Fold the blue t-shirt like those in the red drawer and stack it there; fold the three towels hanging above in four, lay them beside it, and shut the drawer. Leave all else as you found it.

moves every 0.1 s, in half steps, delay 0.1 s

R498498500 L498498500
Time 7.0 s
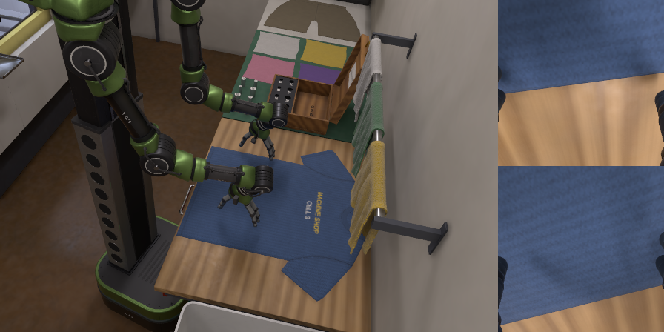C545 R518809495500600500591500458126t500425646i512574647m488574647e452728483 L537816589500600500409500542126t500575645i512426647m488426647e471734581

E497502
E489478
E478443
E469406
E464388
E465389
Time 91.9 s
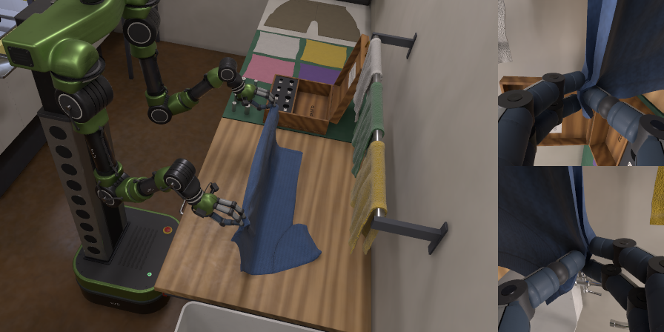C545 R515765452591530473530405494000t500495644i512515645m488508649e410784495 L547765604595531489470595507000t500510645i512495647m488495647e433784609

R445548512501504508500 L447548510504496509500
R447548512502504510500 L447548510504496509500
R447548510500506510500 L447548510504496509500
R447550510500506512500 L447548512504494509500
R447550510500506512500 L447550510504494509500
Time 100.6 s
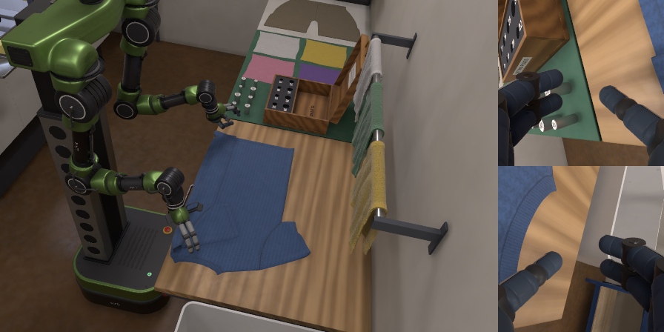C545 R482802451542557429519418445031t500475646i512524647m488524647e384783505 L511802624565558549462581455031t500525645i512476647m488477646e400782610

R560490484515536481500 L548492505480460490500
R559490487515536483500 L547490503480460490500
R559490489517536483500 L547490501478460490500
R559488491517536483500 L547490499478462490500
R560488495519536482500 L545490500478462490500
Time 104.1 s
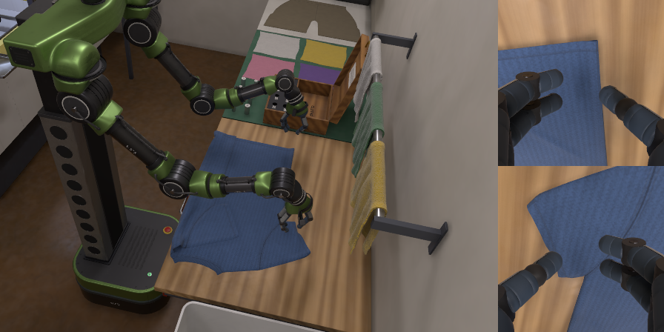C545 R565791471499600500401499485032t500475646i512524647m488524647e465757486 L573791598499600500592501460031t500525645i512476647m488477646e476767607

hold
hold
hold
R496498499 L496498499
hold
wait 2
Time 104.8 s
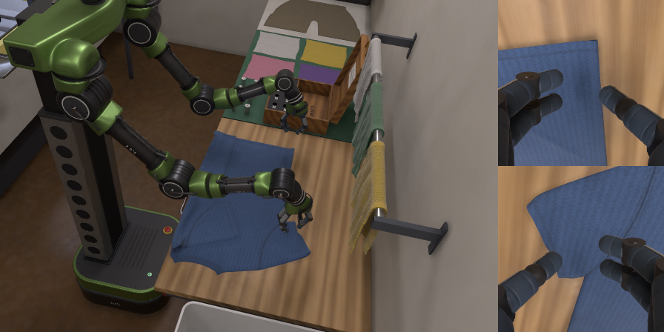C545 R564792471499600500401500485032t500475646i512524647m488524647e465757486 L573791598500600500592500460031t500525645i512476647m488477646e476767607

hold
R498508500e504506499 L498508500e504508499
R498524500e504522499 L498524500e504524499
R498544500e502540500 L498544500e502540500
R498558500e502550500 L498556500e502550500
R498564500e502554500 L498564500e500554500
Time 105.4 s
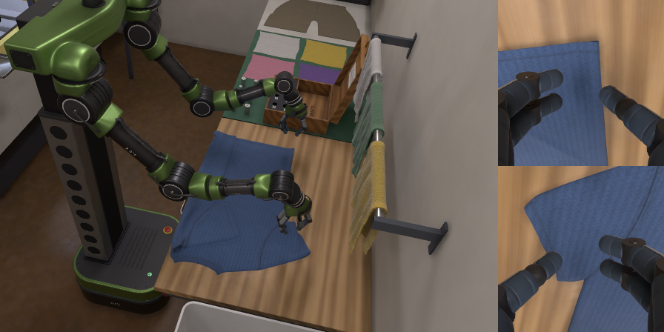C545 R564795471500600500401500485032t500475646i512524647m488524647e465761486 L573795598500600500592500460031t500525645i512476647m488477646e476771607

R498560500e502554500 L498560500e502554500
R498548500e504552499 L498550500e504552499
R498532500e506542499 L498532500e508542499
hold
hold
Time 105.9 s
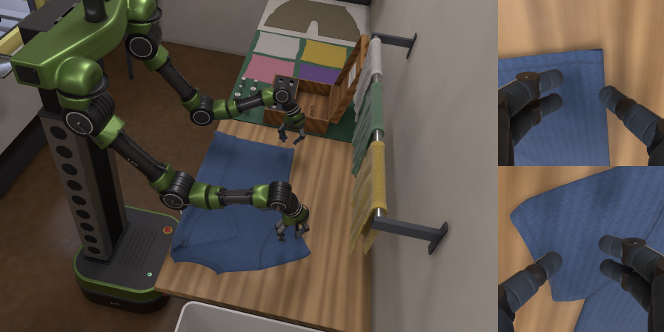C545 R564807471500600500401500485032t500475646i512524647m488524647e465772486 L573807598500600500592500460031t500525645i512476647m488477646e476782607

hold
hold
R506500497500502500500 L496500499
R517502495 L498502498500498500500
R531504490500504500500 L498506498500496500500
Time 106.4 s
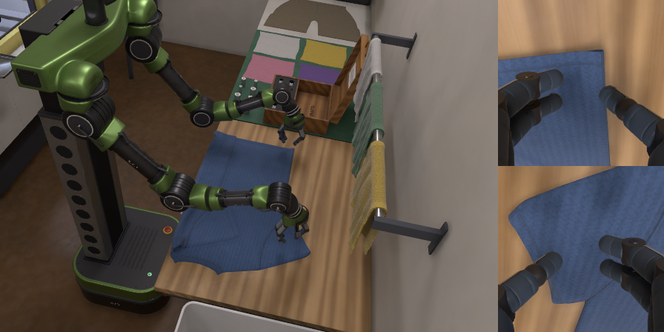C545 R565808471500600500401500485032t500475646i512524647m488524647e465773486 L573807598500600500592500460031t500525645i512476647m488477646e476783607

R541510488500506500500 L498512498500494500500
R548516485500506498500 L496522499502494500500
R548526487500508498500 L495530497502494498500
R541536488500508498500 L493538497500494498500
R529542492 L493542497500494500500
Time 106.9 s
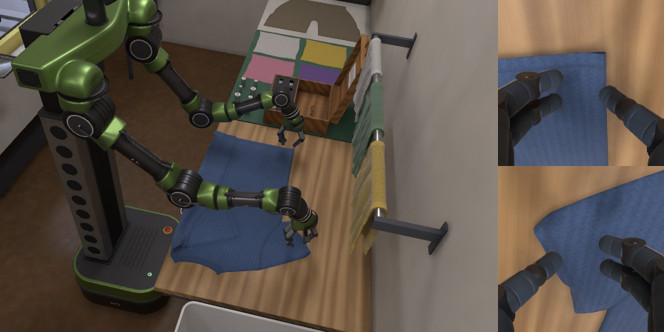C545 R573810469499600500401499489032t500475646i512524647m488524647e472766485 L573811598500600500593500463031t500525645i512476647m488477646e475784607

R518540497500504498500 L496538499500494500500
R508532499 L496530499
R502520500
R498510500500502500500 L496510501
L498502500
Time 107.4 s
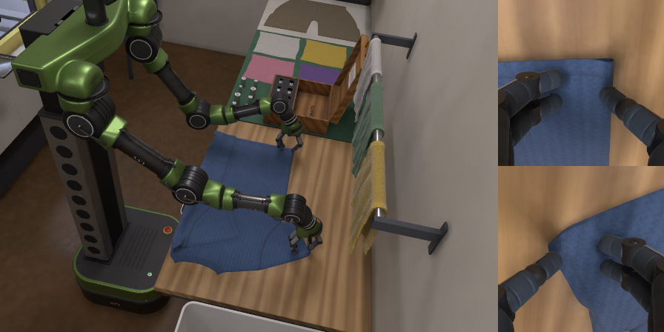C545 R578818467500600500400500492032t500475646i512524647m488524647e475761484 L572818597500600500594500466031t500525645i512476647m488477646e472786607

hold
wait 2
R498500500 L498500500
R498502500 L498504500
R498504500 L498506500
R496504501 L498508500
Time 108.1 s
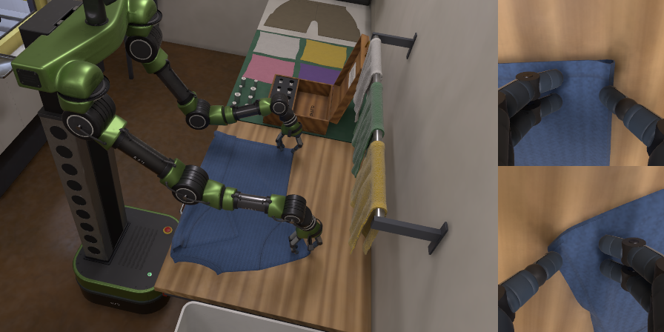C545 R578819468500600500400500493032t500475646i512524647m488524647e475761484 L572819597500600500594500466031t500525645i512476647m488477646e472786607

R496504501 L498506500
R496504499 L498506498
R498506498 L498506498
R498506498 L498506498
R498506500 L498506500
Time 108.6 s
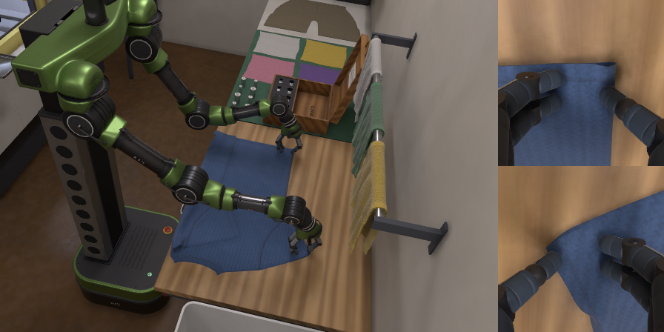C545 R578821467500600500400500493032t500475646i512524647m488524647e475761484 L572821597500600500594500466031t500525645i512476647m488477646e471786607

L498508500
hold
Ri500500499 Li500499500m500499501
R498504500
hold
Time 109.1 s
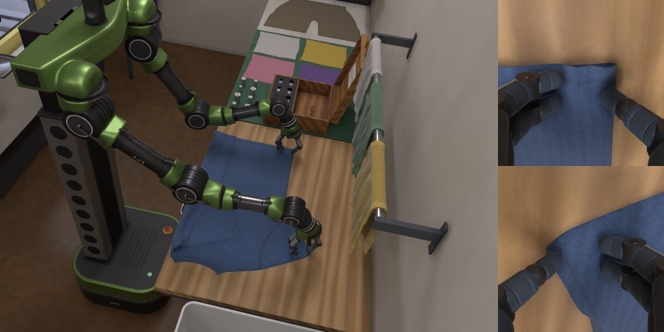C545 R578821467500600500400500493031t500475645i512523647m488524647e476760484 L572821597500600500594500466031t500525645i512477646m488477646e471786607

hold
Rt500504500i500497500m500496500 Lt500497501i500503501m500503501
Rt500505500m500495500 Lt500496500i500504500m500504500
R496504501i500496500 L498506500t500495500m500505500
Rt500505500i500496500m500495500 L498506500t500494500i500505500m500505500
Rt500504500m500495500 Lm500505500
Rt500504500i500496500m500495500 Lt500495500i500504500m500505500
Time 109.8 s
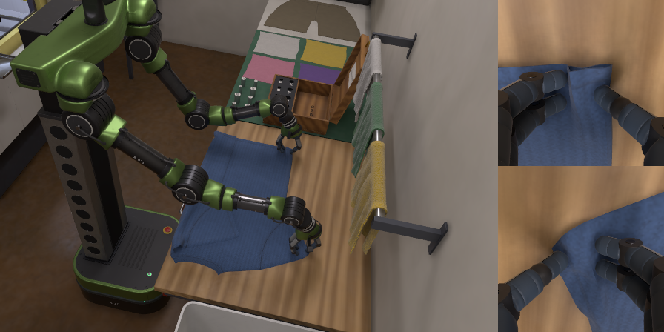C545 R578821467500600500400500493022t500481645i512520646m488519647e476760484 L572821597500600500594500466021t500519646i512480646m488481646e472786607

R496506501t500504500i500496500m500495500 Lt500495500i500504500m500505500
Rt500504500m500495500 Lt500495500i500504500m500505500
Rt500504500i500496500m500495500 L498506500t500495500i500504500m500505500
Rt500504500m500495500 L498508500t500495500i500504500m500505500
Rt500504501i500496501m500495500 Lt500495500i500504500m500505500
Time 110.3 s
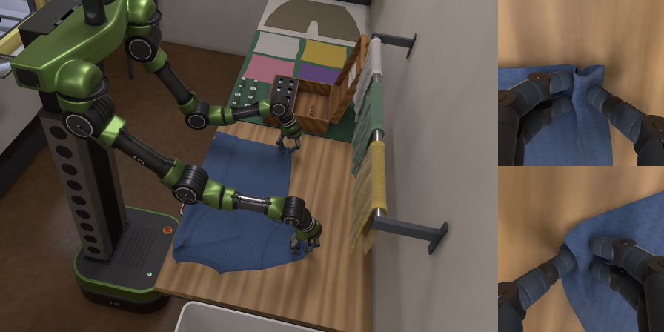C545 R578821467500600500400500493012t500486645i512516646m488514647e476760484 L572821597500600500594500466010t500513646i512485646m488486646e471786607

R498504500t500504501i500496501m500495500 L498506500t500495500i500504501m500505500
Rt500504500i500496500m500495500 Lt500495500i500504501m500505500
R496506501t500505500i500494500m500494500 L498508500t500495500i500504500m500505500
R496506501t500506500i500494500m500494500 L498508500i500505500m500506500
Rm500494500 Lt500499499i500506499m500501499
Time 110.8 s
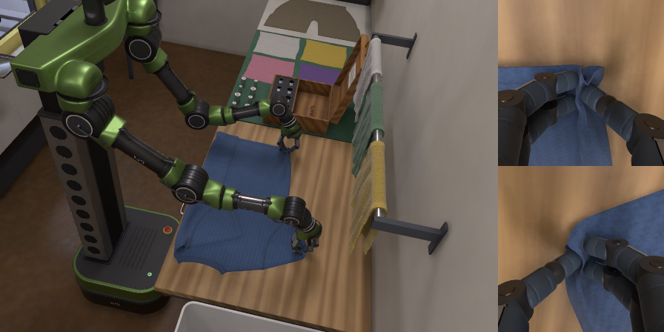C545 R578821467500600500400500493000t500492646i512510647m488508647e476760484 L572821597500600500594500466001t500508646i512490647m488491647e471786607

Rt500501499i500494499m500493499 L498508500i500506500m500501499
Ri500493499m500497499 L498508500i500507499
Rt500501499i500493499 L498506500t500493497i500504498m500505498
Ri500493499 Lt500483492i500510494m500512495
R498506500t500510496i500492496m500490496 Lt500475486i500517491m500519491
Rt500519490i500485492m500483492 Lt500474484i500519490m500521490
R496504501t500526484i500480488m500477488
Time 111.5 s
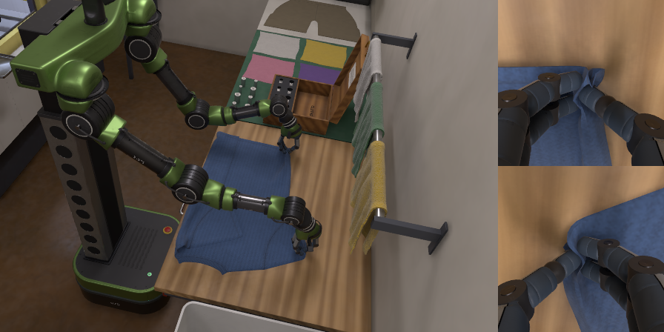C545 R578821467500600500400500493000t500491646i512505648m488506648e476760484 L572821597500600500594500466000t500507645i512493646m488492646e471786607

R496504501 L498506500t500476486m500519491
hold
L498506500
hold
hold
R496506501
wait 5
L498508500
hold
L498506500
hold
hold
hold
R496504501
hold
hold
R496494501500500498500 L498504500500500498500
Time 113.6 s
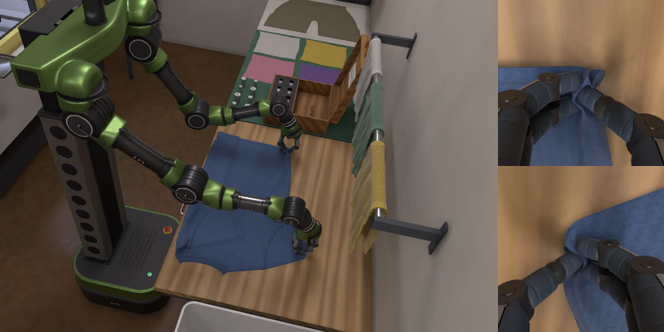C545 R578821467500600500400500493000t500492645i512504647m488505647e476760484 L572821597500600500594500466000t500506645i512493646m488493646e471786607

R494482501 L498498500
R492466501499500496500 L496492501497500494500
R490450502501500494500 L494486501497500493500
R484440503501500494500 L492480501496500491500
R478432504500500492500 L490476502498498490500
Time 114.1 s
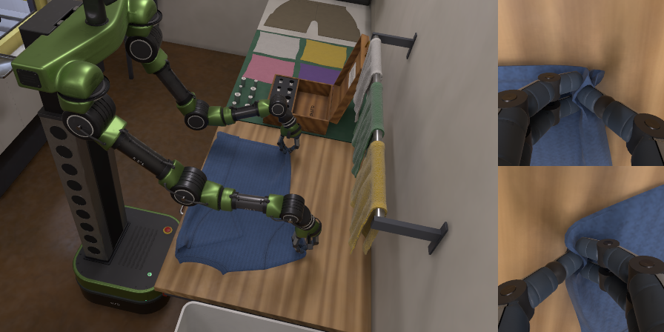C545 R577818468501600500400501493000t500492645i512504647m488505647e473764484 L572821597502600499594498466000t500506645i512493646m488493646e470787607

R471434506500500492500 L488474502496498491500
R467434506500500492500 L488474502496500491500
R461438507500500492500 L486478503496500491500
R455440509500500492500 L484480503498500490500
R451444509500500492500 L482480503498500490500
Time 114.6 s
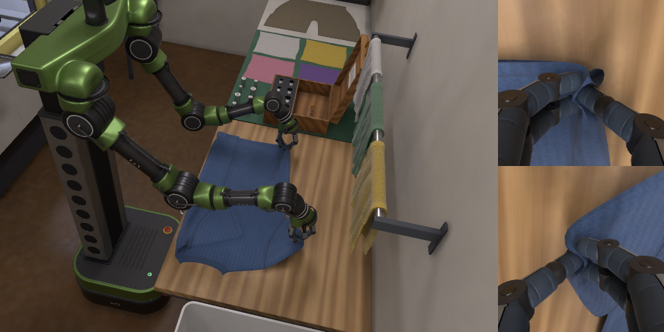C545 R572803469508600500401508493000t500492645i512504647m488505647e468770485 L570816598509600497594490467000t500506645i512493646m488493646e466790607

R447448510501500494500 L482480503496500491500
R443452511501500494500 L480482504497500493500
R441456511501500494500 L481482506497498493500
R439460512499500494500 L481484506497498493500
R437462512499500494500 L479486506496500491500
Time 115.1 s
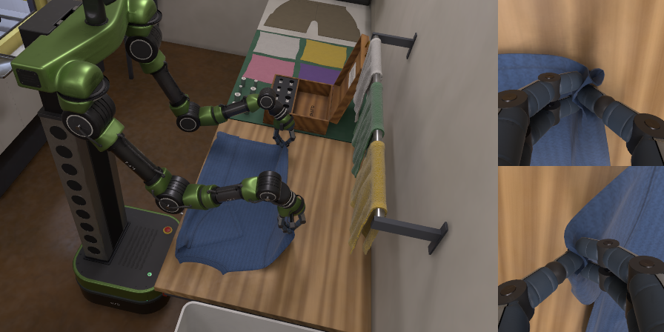C545 R562793471514599501401514493000t500492645i512504647m488505647e460778486 L567812598516599495593483468000t500506645i512493646m488493646e461792608

R435466512499498494500 L478486504498500490500
R433470513501498494500 L476488504498500490500
R432476515501500494500 L478488504499500492500
R430478515501500494500 L476490504497500493500
R430482515501500494500 L476492504497500493500
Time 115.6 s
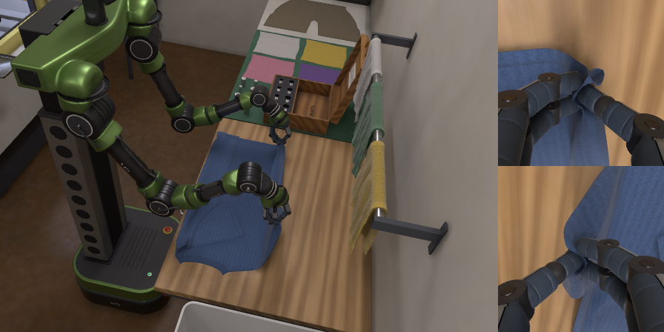C545 R548786473519598500402519493000t500492645i512504647m488505647e452784488 L563809599522597493592477468000t500506645i512493646m488493646e455795609

R429484513501500494500 L476494504497500493500
R427490514501500494500 L476496504497498493500
R427494514499500494500 L476494504498498490500
R425498514499500494500 L474498505498500490500
R427500514501500494500 L475498507498500490500
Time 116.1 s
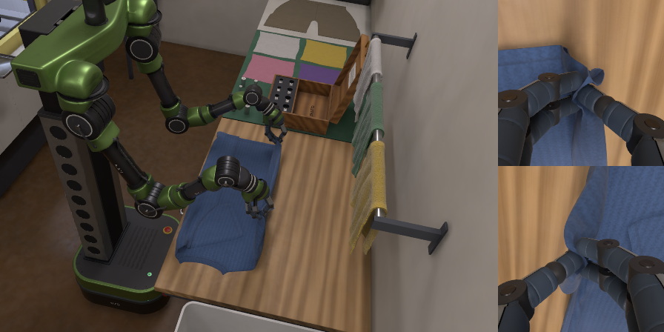C545 R534783477524597500403524493000t500492645i512504646m488505647e441791490 L558808600528596491591471470000t500506645i512493646m488493646e449797609

R427504514501500494500 L477500506497500493500
R427506514501500494500 L476500504497500493500
R427510514501500494500 L476502504497500493500
R427514514501500494500 L476502504496500491500
R429520513501500494500 L476504504496498491500
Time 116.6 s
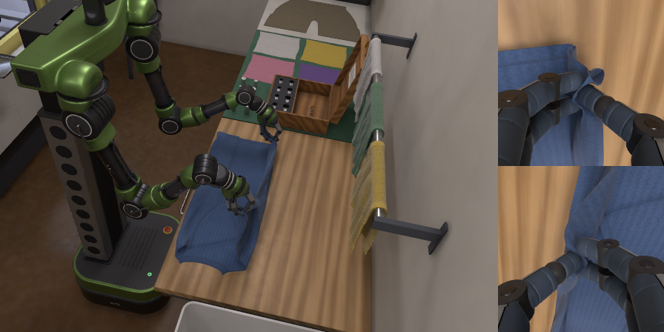C545 R521784479528596500404528493000t500492645i512504646m488505647e427797493 L554808601533594489589465470000t500506645i512493646m488493646e441799609

R431524513501500494500 L476504504498498490500
R433528513501500494500 L476506504498500490500
R436530514501500494500 L478508504498500490500
R438534514501502494500 L479510506496500491500
R439538512501502494500 L481512506496500491500
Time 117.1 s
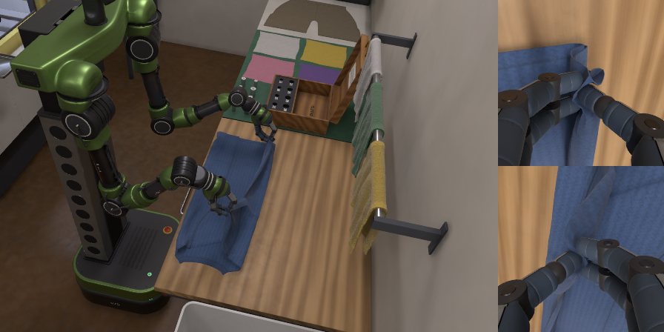C545 R507789482533594501406533493000t500492645i512504646m488505647e409801498 L550809602539591487586459471000t500506645i512493646m488493646e433800609

R441544511501502494500 L480512504496500491500
R445548510500502492500 L480514504496498491500
R449554510500502492500 L482516503496498491500
R455556509500502492500 L484516503496498491500
R461562507502502491500 L486518503498500490500
